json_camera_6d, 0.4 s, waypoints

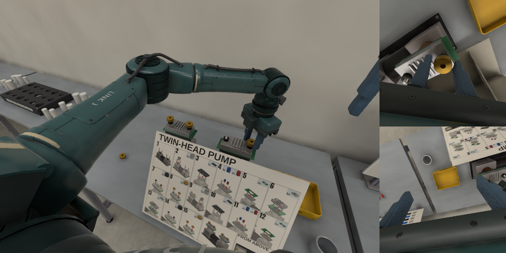R 294 -11 213, 0 77 64, -88 -31 37, 110. L 206 50 545, -1 76 65, 36 60 -71, 37. Base. Head 29 40. Camera 605, 0 -76 -64
{"right": {"position": [0.294, -0.011, 0.213], "rotation": [-0.478, 0.566, -0.672, -0.878, -0.307, 0.366], "gripper": 0.110}, "left": {"position": [0.206, 0.050, 0.545], "rotation": [0.931, -0.229, 0.282, 0.364, 0.603, -0.710], "gripper": 0.037}, "base": [0.000, 0.000, 0.000], "head": [0.498, 0.700]}

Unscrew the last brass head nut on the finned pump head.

{"right": {"position": [0.294, -0.011, 0.213], "rotation": [-0.478, 0.566, -0.672, -0.878, -0.307, 0.366], "gripper": 0.110}, "left": {"position": [0.206, 0.050, 0.545], "rotation": [0.475, -0.564, 0.675, 0.880, 0.311, -0.360], "gripper": 0.000}, "base": [0.000, 0.000, 0.000], "head": [0.498, 0.700]}
